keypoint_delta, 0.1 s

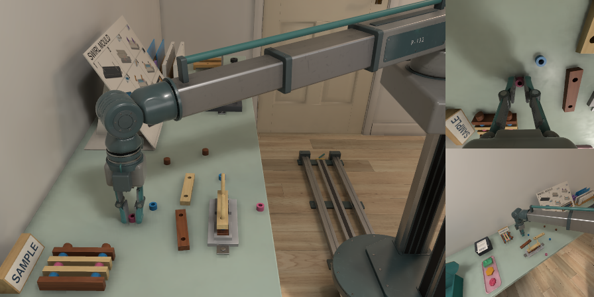R -182 537 649, 0 100 0, 100 0 -1, 16. Camera 554, 0 50 86, 100 -1 0

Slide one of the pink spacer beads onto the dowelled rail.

R501497500516500500484500500
